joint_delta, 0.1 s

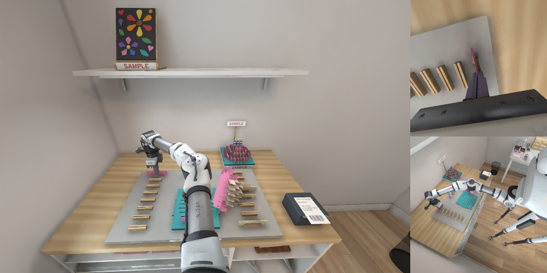R joints 4 94 -100 52 -80 85 -42, 866 256 54, -1 0 -100, 100 -1 -1, 0. Torso joints 643. Base. Camera 261 -3 620, 87 -3 -49, -4 -100 0

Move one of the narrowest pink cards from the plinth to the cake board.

R500500500500500500500512 B500500500
